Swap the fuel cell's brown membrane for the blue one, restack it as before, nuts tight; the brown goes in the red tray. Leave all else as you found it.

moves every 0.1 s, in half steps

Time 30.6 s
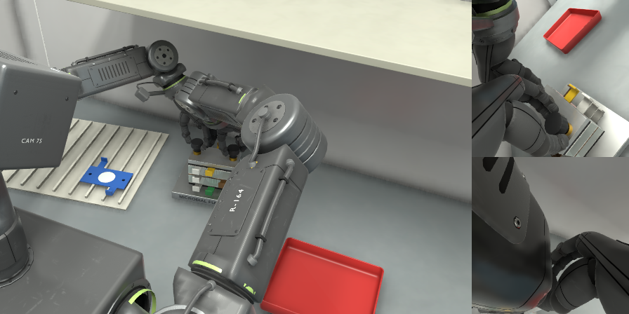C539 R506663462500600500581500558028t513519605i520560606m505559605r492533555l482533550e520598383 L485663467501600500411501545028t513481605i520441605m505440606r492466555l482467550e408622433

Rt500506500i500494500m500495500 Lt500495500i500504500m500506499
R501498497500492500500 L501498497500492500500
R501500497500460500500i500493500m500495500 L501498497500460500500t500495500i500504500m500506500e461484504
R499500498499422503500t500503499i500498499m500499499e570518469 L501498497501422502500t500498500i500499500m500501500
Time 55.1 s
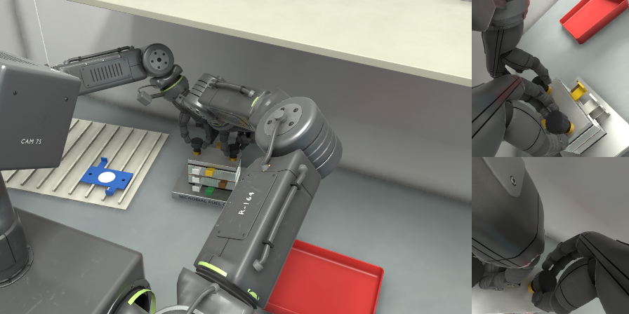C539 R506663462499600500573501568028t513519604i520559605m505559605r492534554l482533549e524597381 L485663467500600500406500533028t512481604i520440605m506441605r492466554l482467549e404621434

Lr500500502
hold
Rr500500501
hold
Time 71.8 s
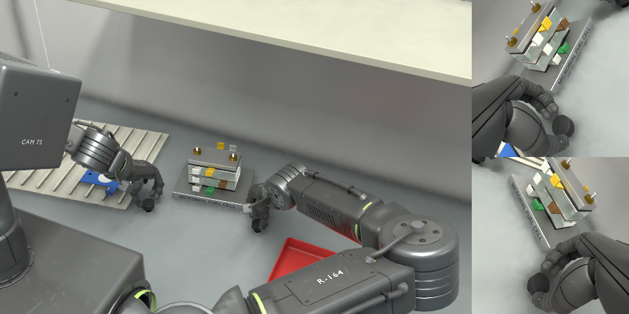C539 R520684430500600500470500595030t512517605i521559606m505560606r491536547l482535543e561617346 L459684444500600500432500426030t513482604i520439605m505440605r492464547l482465543e374607430

R493400511i499503500r500499504l501498505e493454500 L509400508r500502504l500502505e498440480
R486402524i499501500l501499503 L522402518r500501505l500501503
R479414547m500500499r500500502 L538414534l500500503
R471430565l500499502 L555430547l500500502
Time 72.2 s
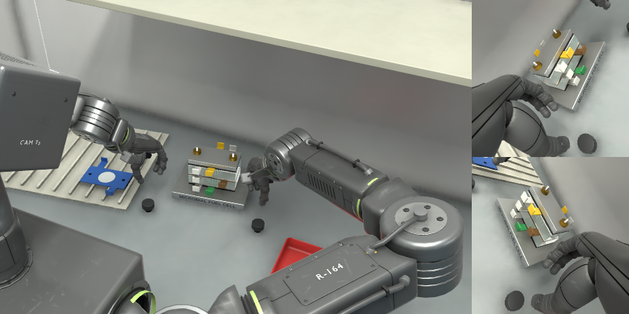C539 R518668434500600500470500595034t512516605i520562605m505563606r491535552l482533547e560610347 L462668447500600500432500426034t513484604i520437605m505438605r492466553l482467547e374598427

R464448581r500500502 L565448557r500500502
R460460590 L574460564e574490508
R458468591r500500502l501500501 L576468564l501500501e579498510
R457472589 L575472563r500500501e581504509
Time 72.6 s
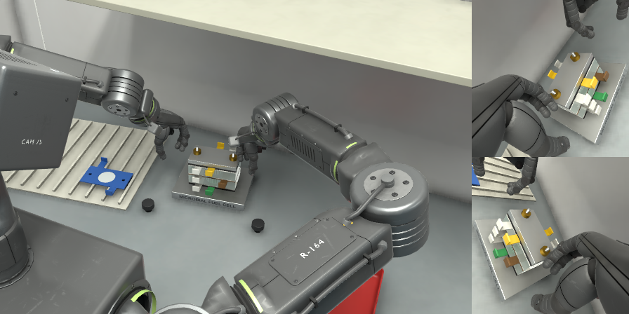C539 R512660449500600499470501595034t512516605i520563605m505563605r491534554l482532549e552607360 L474660457500600499432499426034t513484604i520437605m505437605r492466555l482467549e386595428

R463478577l500500501 L563476554
R471484558r500500501 L548482539l500500501
R482488533l500501501 L527490523
R492494514
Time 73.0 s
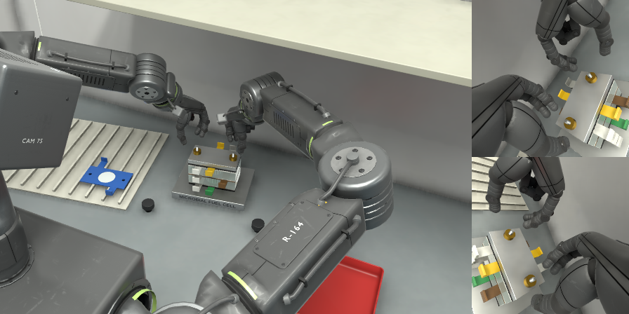C539 R507657460500600499470501595034t512516605i520563605m505563605r491534555l482532550e544607369 L483657465500600499432499426034t513484604i520437605m505437605r492466555l482467550e395596429

hold
hold
hold
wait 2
L499498498
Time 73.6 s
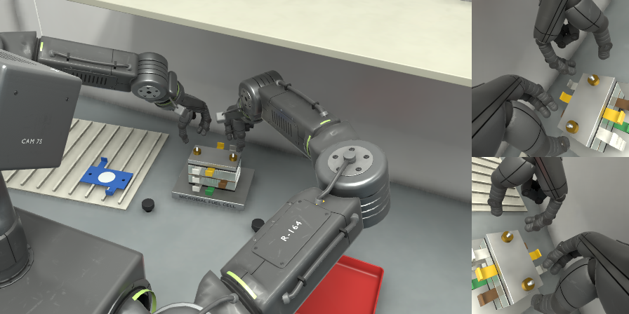C539 R507657461500600500470500595034t512516605i520563605m505563605r491534555l482533550e543607370 L483657466500600500432500426034t513484604i520437605m505437605r492466555l482467550e396597429

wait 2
R497516499t501502500i500498500m500499500 L505514501t500499500i500502500m500502500
R495532503502502499500t501506499i500497499m500498499l500500499 L509532504500502500500t500495500r500500499l500500499
R493544504t500503500i500497500m500498500l500499500e492516514 L510546506t500498500r500501500l501500500
R493544504t500502500i500499500m500499500e492516514 L507548505t500498500m500501500
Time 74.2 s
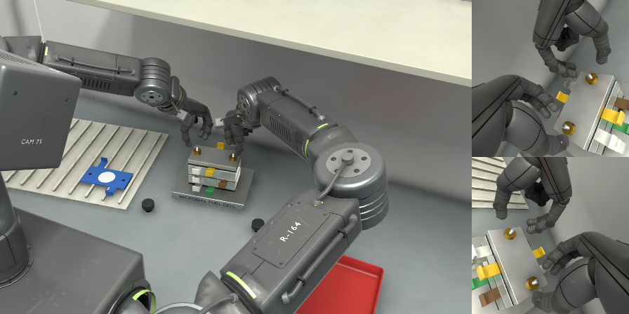C539 R506661461500600500471500596029t513519604i520560605m505561604r491534555l482533550e543609371 L485661466500600500432500427029t513481604i520439605m505439605r492466555l482467550e397599430

R495538503t500505499i500497500m500498500r500500499l501500499e494518510 L504542502t500494499i500504499m500504499r500500499l500500499
R497532499t500499500i500499500m500500501r500499500l501500500e496516509 L502532499t500499500i500501500m500501500r500499500l500501500
Rt500504500i500498500m500498500 L501520497t500495499i500503500m500502499r500499499l500500499
R499508498t500499500i500501500r500500501 L498510497t500502501i500500501m500500501r500500501l500500501
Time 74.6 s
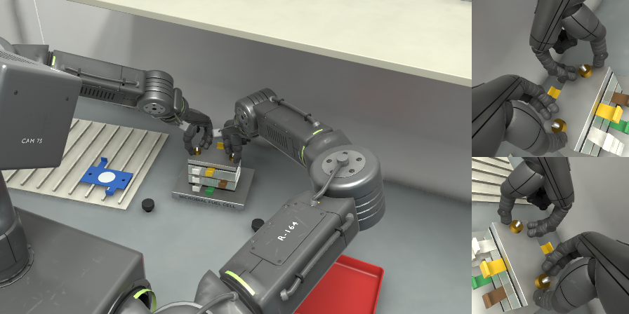C539 R506667462500600500471500596026t513521604i520558605m505560605r491534555l482532550e543611372 L485667467500600500432500427024t513478604i520441605m505441605r492466555l482467550e399602431

Rt500502500i500499500 Li500501500
Rt500498500i500501500m500499500
L499500498t500502500
hold
Rt500504500i500495500m500496500 Lt500495500i500504500m500506500
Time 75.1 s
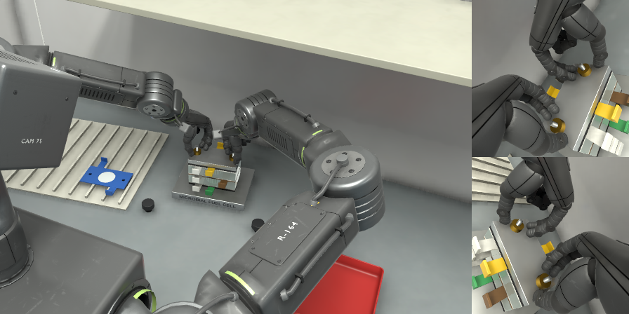C539 R506668462500600500471500596026t513520604i520559605m505558605r491534556l482532550e543611372 L485668467500600500432500427025t513479605i520442605m505442605r492466556l482467550e399602431

Ri500495500 Lt500495500
Rm500496500 Li500504500
Rt500504500i500495500m500496500 Lt500495500i500504500m500506500
Ri500495500m500496500 Lt500495500i500504500m500506500
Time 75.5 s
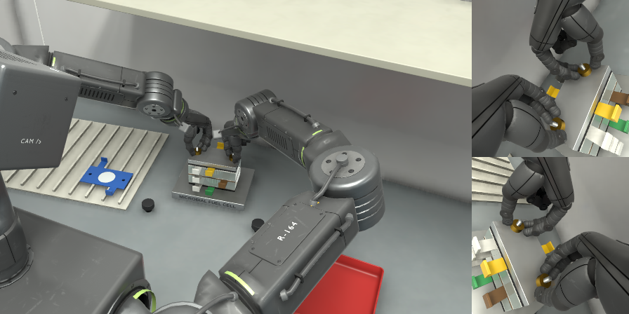C539 R506668462500600500471500596015t513525604i520553605m505553605r491534556l482532550e543611372 L485667467500600500432500427015t513475605i520447605m505449606r492466556l482467550e399602431

Rt500503500i500495500m500496500 Lt500494500i500504500m500506500
Rt500504500i500494500m500500501 Lt500499499i500505500m500500499
Rt500502499i500498499m500499499 Li500505500
Rt501506498i499497498m500497498r500500498l500501499 Lt500497499i500502500m500502499
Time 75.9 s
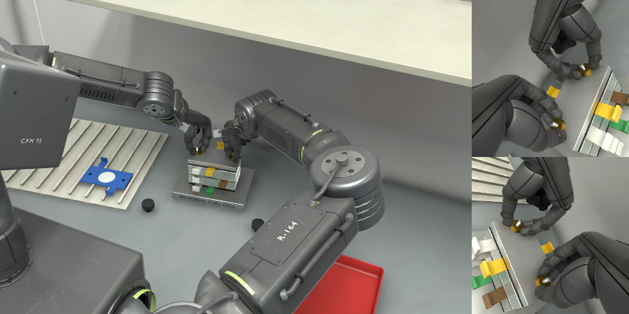C539 R506667462500600500471500596012t512526604i521550606m505552605r491534556l482532550e543611372 L485667467500600500432500427013t513475605i520451606m505449605r492466556l482467550e399602431

Rt501510496i499496497m500494497l500500498 Lt500491498i499501499m500506498r500500499l500500499
Rt501507498i499497499m500496499r500500497 Lt501486497i499502498m500508498r500500498l500500498
Ri499496499l501500498 Lt501483495i499504498m499508497r500500497l501500498
R499490498r500500498l501500498 L499492498i499505498l501500498
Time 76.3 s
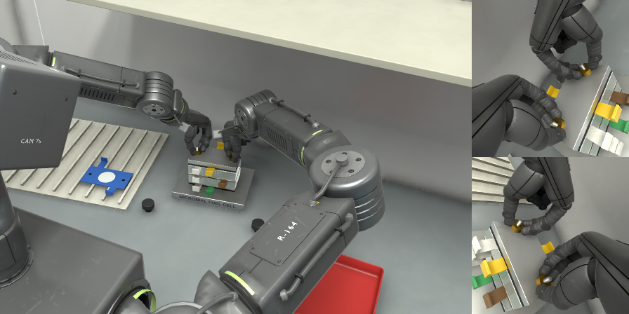C539 R506668462500600500471500596011t513527604i520550605m505552605r491534553l482533548e543611372 L485667467500600500432500427010t513473605i520450605m505450606r492466553l482467548e399602431

R499476498r500500498 L499478498t501485496r500500498l501499498
R500462496t501507498r500500498l500500498 L498464497t501486496i499506498r500500498
R500454493r500500498l500500498 L497452495r500500498l500500498
R502458480r500500498 L488458484e488474491
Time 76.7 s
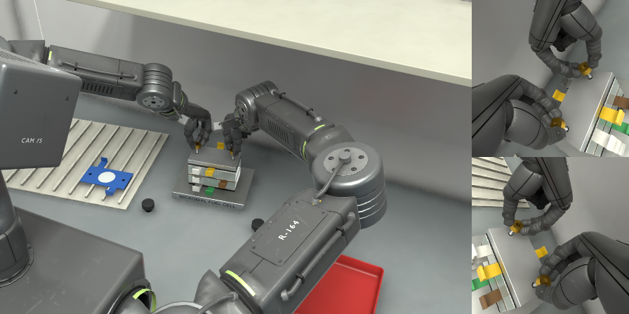C539 R506662461500600500471500596011t513527604i520550605m505551605r492534551l482533546e543609371 L485662467500600500432500427009t513472605i520450605m505451606r492466551l482466546e398600430

R507472459m500496498r500500498l500501498 L474472467r500500498l500500498
R514486432t501508498r500501498 L456484444
R522494402e553482428 L437492423
R527498383t501509497i499495498m499496498r500501498l500501499e561484409 L424498405i498506498r500499498l500499498
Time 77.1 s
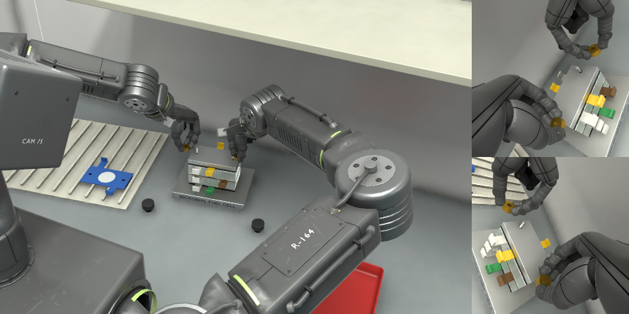C539 R509659450501600501471499596011t513527604i520550605m506551605r492534549l482534544e549606363 L478659458500600500432501427009t513472605i521450605m505451606r492466550l482466545e391595428

R526500372t501510497m499495498e560490401 L418500397
R525514375r500501499e555504404 L419512396
R524534382l500501499e548516410 L424532405
R523560399 L434558418r499499499
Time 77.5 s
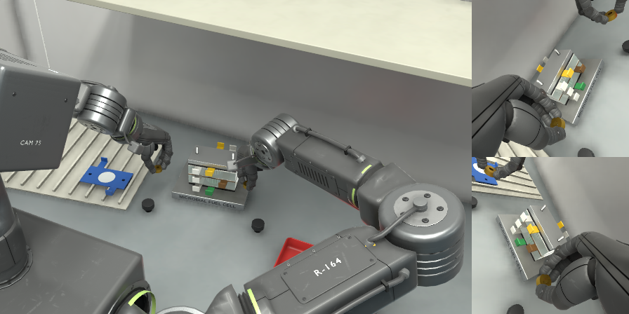C539 R513662430501600501471499596010t513528604i520550605m505551605r492535547l482535543e559605346 L465662441501600501432501427009t513472605i520450605m505451606r492465548l482465543e378593425

R518584418 L448584433
R513600435 L457600446
R510606446 L464606454e499560522
R506600455498498501500 L471600461498500501500e501566522
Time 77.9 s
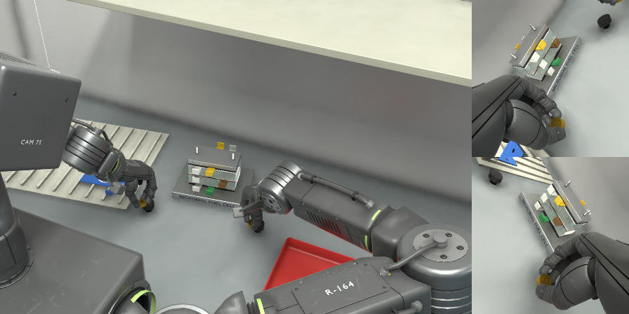C539 R516679419500600501471500596010t513528604i520550605m505551605r492535547l482535543e564613338 L457679432500600500432500427009t513472605i520450605m505451606r491465547l482465543e374601428

R504584467 L479584471e499570519
R501564478498500501500 L487564482e497566515
R501546490 L493548492
R500530496 L496530498
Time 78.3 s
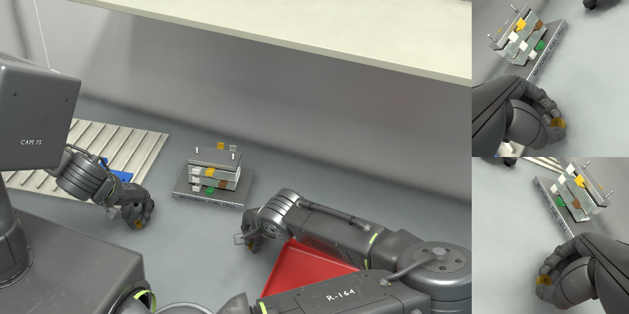C539 R516690416500600500471500596010t513528604i520550605m505551605r492535547l482535543e565619336 L455690430500600500432500427009t513472605i520450605m505451606r491465547l482465543e373612431

L499516498
hold
hold
hold
Rt500507498i499496499m500497499 Lt500490497i499505498m500505498
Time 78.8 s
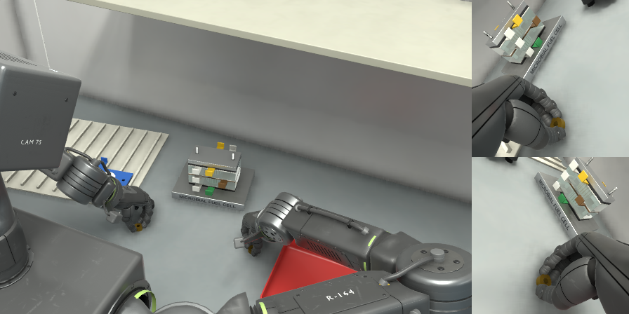C539 R516691415500600500471500596010t513528604i520550605m505551605r492535547l482535543e565620337 L455691429500600500432500427009t513472605i520450605m505451606r491465547l482465543e374613431

Rt500502500i500499500m500499500 Lt500497499i500502499m500502499
Rt500499500i500501500m500501500 Lt500501500i500499500m500499500
R499496498t500499500i500501500m500501500 L497496499t500501500i500498500m500499500
R499480498t500498500i500502500m500502500 L497480499t500501500i500498500m500498500
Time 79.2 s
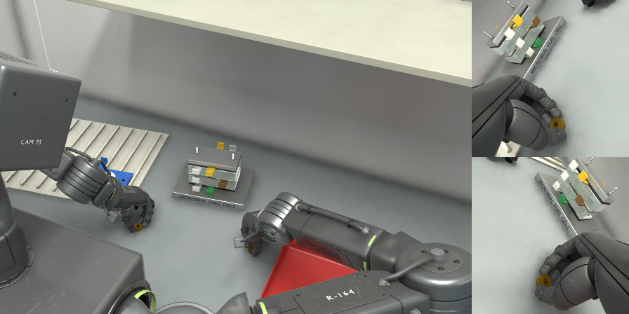C539 R516691415500600500471500596013t512526604i520551605m505552605r492535547l482535543e565620337 L455691430500600500432500427013t513474605i520448605m504449606r491465547l482465543e374613431

R497458499t500498500i500503500m500503500 L499456498t500502500i500497500m500498500
R497428499t500494500i500507500m500506500r500500501l500499501e498462489 L500426500t500506499i500494500m500493499r500500501l500500501
R498404504t500489500i500512500m500512500r500498503 L501406502500498500500t500510499i500489500m500489499r500502503l500501503
R498394517500506504500t500484500i500516500m500515500r500499505l500498504 L508396514498494497500t500514499i500485500m500485499r500501505e484436477
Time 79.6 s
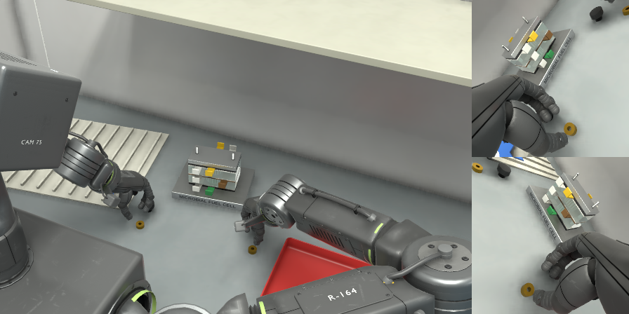C539 R516679416500600500471500596029t512518604i520560605m505561605r492534549l481534543e565615335 L456679430500600500432500426028t513481604i520440605m505441605r491466549l482466545e371607429

R495398535501512509500t500488500m500512500r500499504 L517400529496488493500t500513500i500486500m501486500l501501505e491444480
R491420561499520514500t500492500l501499505 L533418553494480485500i500492500r500500502e503464489
R489442585500528521500m501503500r500500502 L544440572491472480500r500500502l501501503e518484499
R488462599498534524500l501500503 L552462586489466476500
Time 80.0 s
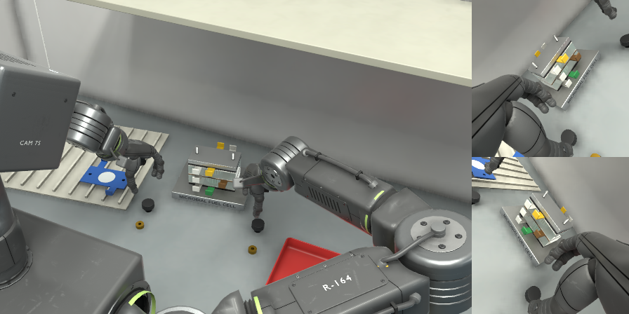C539 R515666427491600500483499599049t512508604i520570605m505570605r492534553l482533548e562609339 L462666439508600496442502419049t513492604i520430605m505430605r491466553l482467549e371600427

R487470606500536528500r500500502 L555472591488464475500r500500502l500500501
R488476608500536528500r500500502 L557476592488464475500r500500502l500500501
R488478608502538527500e460500579 L557478592488462475500e547514517
R487480606502538527500e457500578 L556480590489462476500e553514516
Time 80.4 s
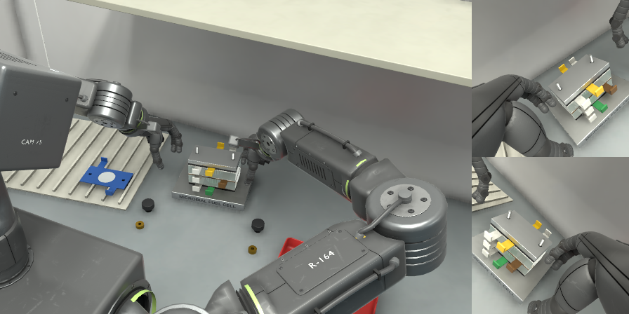C539 R513662445475597502504499600050t512508604i520570605m506571605r492534555l482533550e557608352 L472662455524597491460501408050t513492604i520430605m505429605r491466555l482467550e377602429

R487480602501536525500 L553480587489464476500e552514514
R489484585500530521500 L544484572491470480500
R492488562502522515500 L533488553495478484500
R495492535503514510500 L520494530
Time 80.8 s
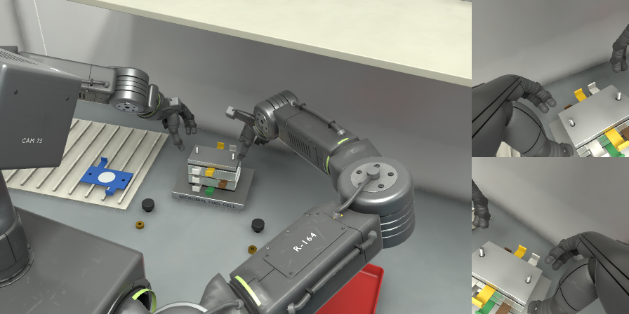C539 R511659459464593507521501598050t512508604i520570605m506571605r492534555l482533550e550609363 L479659466535593491476499403050t513492604i520430605m505429605r491466555l482467550e385604431

L508496514500494496500
hold
hold
R499500498
hold
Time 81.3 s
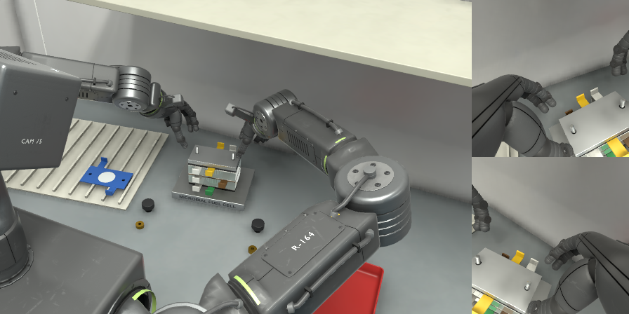C539 R510659461463593509522500597050t512508604i520570605m506571605r492534555l482533550e549609364 L480659468536593491477499403050t513492604i520430605m505429605r491466555l482467550e386604431

Ri499502500m500499500
Rt500496501i498506501m499491498
Rt500489501i496513501m498473483
Rt500484499i494516499m499468467
Rt501486498i495512497m501477462
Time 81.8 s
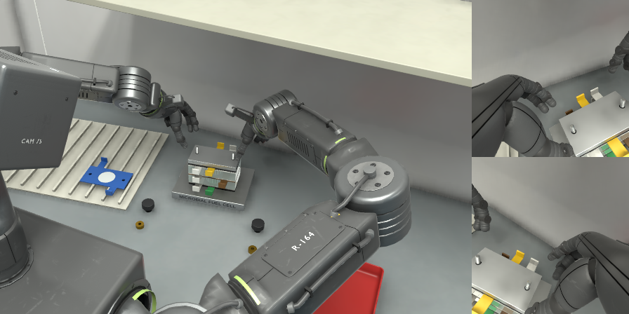C539 R510659461463593509522500597053t512498605i516583606m504546590r492534555l482533550e549609364 L480659468536593491477500403050t513492604i520430605m505429605r491466555l482467550e386604431

hold
Rm500499489
Rm500499496
Rt500499500
Li500499500m500501500
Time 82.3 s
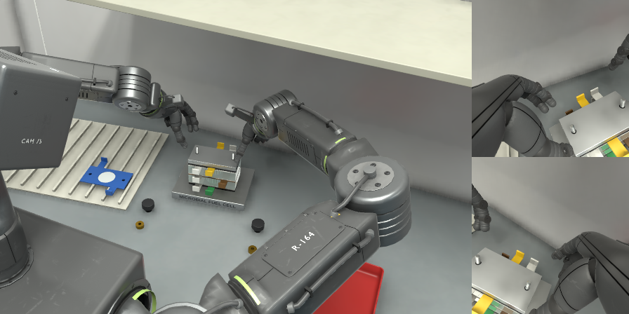C539 R510659461463593509522500597059t513489603i513586605m505536563r492534555l482533550e549609364 L480659468536593491477500403050t513492604i520430605m505429605r491466555l482467550e386604431

Lt500504501i498494501m499509498
Lt500511501i496487501m499527483
Lt500516499i494484499m499532467
Lt500514498i494488498m500523462
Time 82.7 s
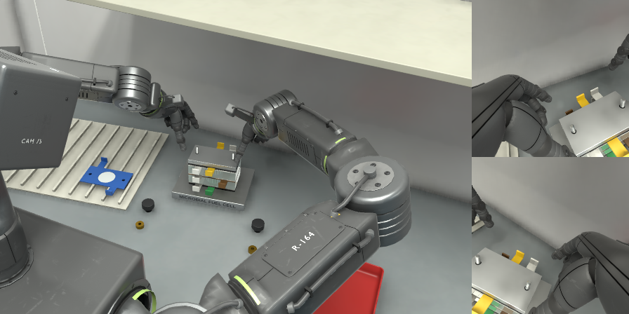C539 R510659461463593509522500597059t513489603i513586605m505536563r492534555l482533550e549609364 L480659468536593491477500403055t512504605i516415605m504459582r491466555l482467550e386604431

Li497494498m500510475
Li498497499m501502488
Lm501500496
hold
R499506498 L501506497m500500499
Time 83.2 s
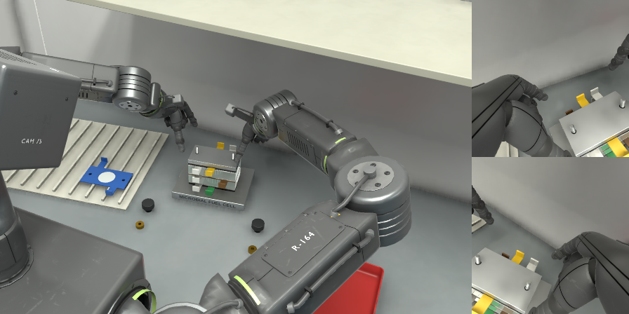C539 R510659461463593509522500597059t513489603i513586605m505536563r492534555l482533550e549609364 L480659468536593491477500403060t512510603i513411604m505463563r491466555l482467550e386604431

R497518499 L501520497
R493536500 L503538498
R491554501 L505556497502500499500
R489564502 L508564498e518528508
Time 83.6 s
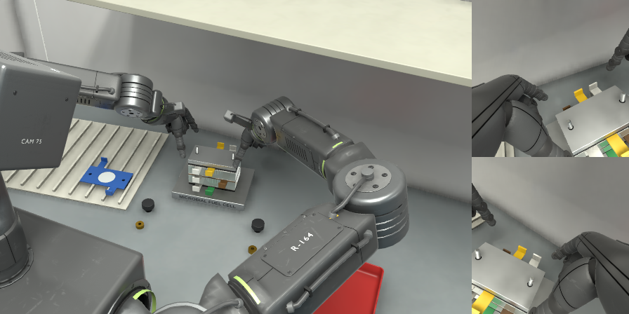C539 R510664461463593509522500597059t513489603i513586605m505536563r492534555l482533550e549611365 L481664468536593491477500403060t512510603i513411604m505463563r491466555l482467550e387607432

R489562502 L510564497
R488554500 L510554497
R488540500499500498500e488514516 L510542494
R490528499 L507528496
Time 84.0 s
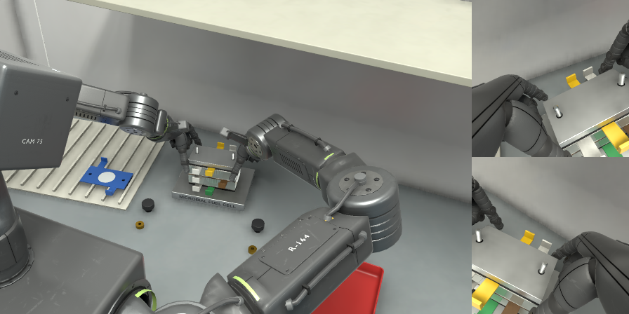C539 R508674461463593508522500597059t513489603i513586605m505536563r492534555l482533550e548616367 L483674467537593492477500403060t512510603i513411604m505463563r491466555l482467550e390612433

L502514496
hold
hold
hold
Rt500503501i500497501 Lt500498501i500503501
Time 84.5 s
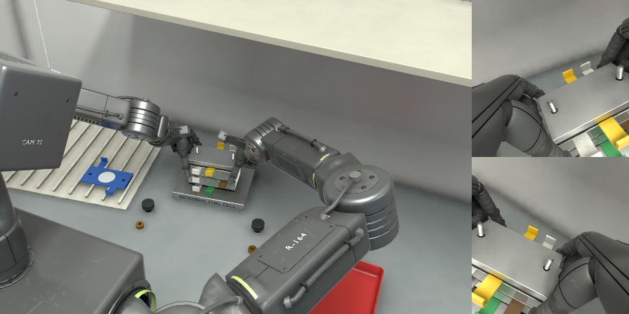C539 R508676462464593508522500597059t513489603i513586605m505536563r492534555l482533550e547616368 L483676467537593492477500403060t512510603i513411604m505463563r491466555l482467550e390613433

Rt500505501i500495500 Lt500496501i500505501
Ri499496500 Lt500496501
Rt499505501i499497500 Lt500495501i500505501
Rt500506500i500496500 Li500506500
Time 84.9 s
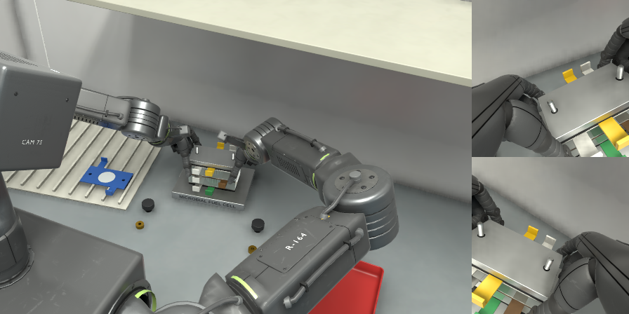C539 R508676462464593508522500597050t513495605i512580606m505536563r492534555l482533550e547616368 L483676467537593492477500403053t512506604i513417605m505463563r491466555l482467550e390613433

Ri500495500 Li500506500
Rt500504500 Lt501503500i500505500
Rt500504500i500497500 Lt500504499i499505500
Rt500505500i500496500 Li500506500
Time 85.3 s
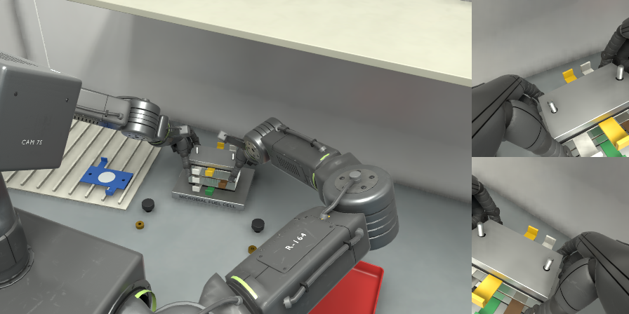C539 R508676462464593508522500597042t513501605i513575606m505536563r492534555l482533550e547616368 L483676467537593492477500403051t513507604i512425605m505463563r491466555l482467550e390613433

Ri500496500
Rt500504500i500496500 Lt500501500i500505500
Rt500504500i500502500 Lt500489502i500509500m500500499
Lt501474503i502522498m500500497r500500498l500500498
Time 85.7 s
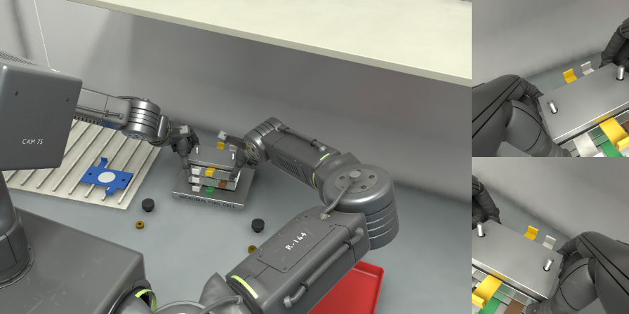C539 R508676462464593508522500597037t513505605i513574606m505536563r492534555l482533550e547616368 L483676467537593492477500403046t513504605i512428605m505463562r491466555l482467550e390613433

Rt500505500i500494500 Lt502460500i504535492l501500498
Rt501520499i501477498m500500498r500500499l500500499 Lt502462497i504537490m500500497r500500498
Rt502534493i503464492m500500497r500500497l500500498 Lt502465494i504538487m500500497r500500498l501499498
Rt503539490i504461489 Lr500500498l501500498
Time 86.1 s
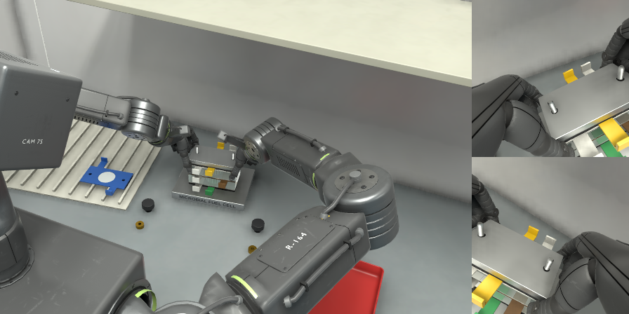C539 R507676462464593508522500597034t512507605i512572605m505536560r492534553l482533548e547616368 L483676467537593492477501403035t512494606i512430605m505463558r492466552l483467548e390613433

Rt503539489m500500497l501500498 Lm500500497r500500498
Ri506461489r500500498l501500498 Lr500500498l500500498
Rt504539489m500500497r500500498
Rr500500498l500500498 Li504538488m500500498r500500498l500500498
L500498496
Rm500500497r500500498l500500498 Lm500500498r500499498l500499498
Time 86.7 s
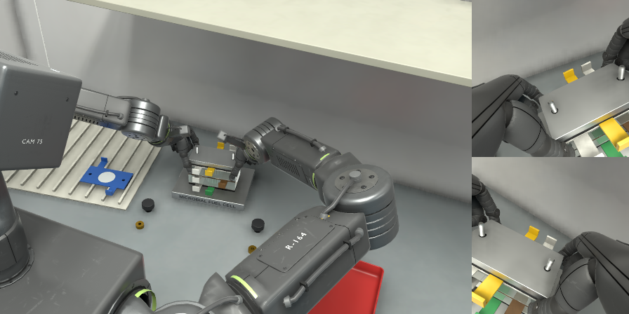C539 R507676462464593508522500598033t512508605i511572605m505536557r492534550l483533546e547616368 L483676467537593492477500403035t513494606i512430605m505463555r492466549l482467545e390613433

R501496497 L500496496
R501492497 L500492496
R501490497m500501498r500501499l500501499 L498488497500498500500m500499499r500499499l500499499
R498486497 L498486497
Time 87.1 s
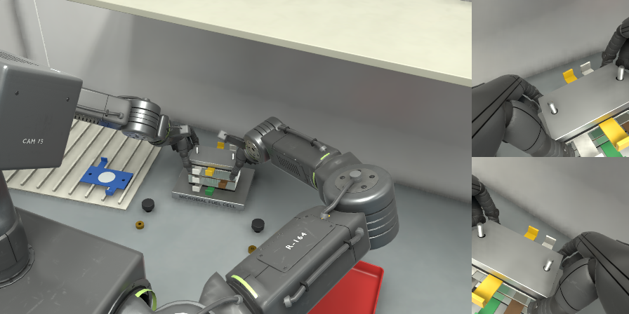C539 R508676462464593508522501597034t512508605i512572605m505536554r492534549l482533544e547616368 L483676467537593492477500403035t512495606i512431605m505463554r492465548l482466543e390613433

R498486497 L498484497
Rt503539489r499501499l500501499
hold
hold
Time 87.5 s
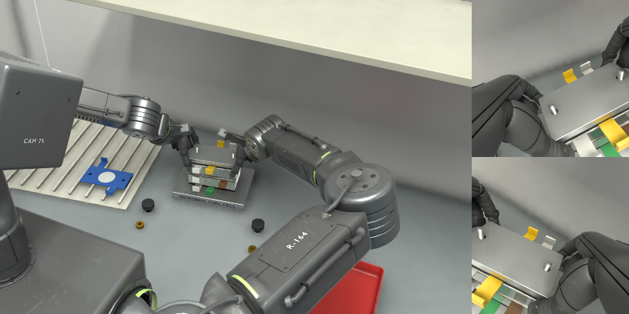C539 R507674462464593508522501597034t512508605i512572605m505537553r491535547l482535543e547615368 L483675467537593492478500402036t512495606i512431605m505462553r492465547l482465543e390612433

hold
R500484496 L497476495
R500472496 L497462495
R500462496 L497452495
R500458496 L497448495
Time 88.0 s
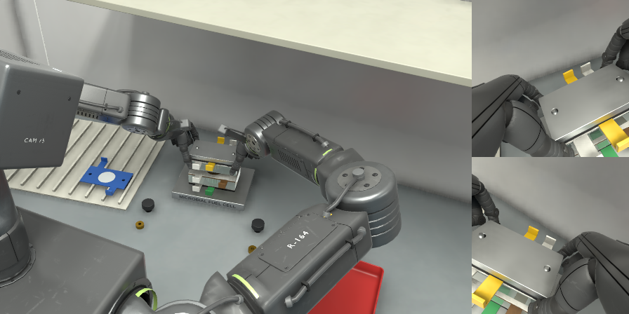C539 R507671462464593508522501597034t512508605i512572605m505537553r491535547l482535543e548614367 L483671467537593492478501402036t512495606i512431605m505462553r492465547l482465543e390610433

R500458496 L495452496
R500460496 L496454498e502480496
R500460496 L498458497e502480496
R501458497 L498466497e502484496
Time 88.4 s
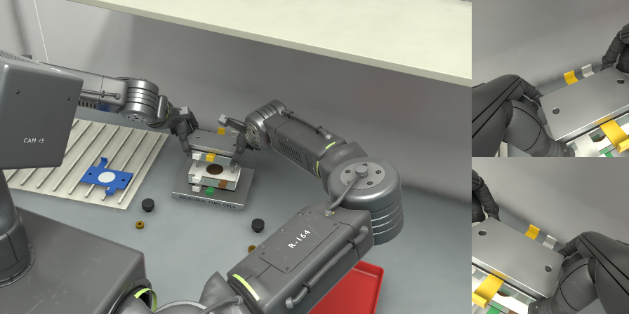C539 R507665462464593508522500597034t512508605i512572605m505537553r491535547l482535543e548611366 L483664467537593492478501402036t512495606i512431605m505462553r492465547l482465543e389607432

R501462497 L498466497e502486496
R499466498 L496468498e502488496
R499474498 L496474498e501490497
R499484498 Le502496499
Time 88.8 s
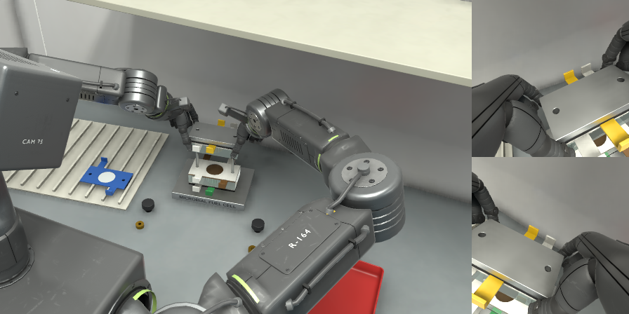C539 R507660462464593508522501597034t512508605i512572605m505537553r491535547l482535543e548609366 L483659467537593492478501402036t513495606i512431605m505462553r492465547l482465543e388604431

hold
Lt501464494r500499499
hold
hold
R498496489 L497496490
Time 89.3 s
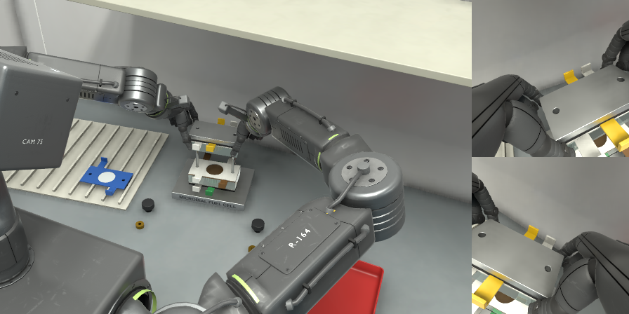C539 R507659462464593508522501598034t512508605i512572605m505537553r491535547l482535543e548609366 L483659467537593492478501402036t513495606i512431605m505462553r492464547l482465543e388604431

R496494477 L494496478
R490494455e515486478 L488496456
R484494433e525482460 L483496434
R480496410e532480447 L479496411
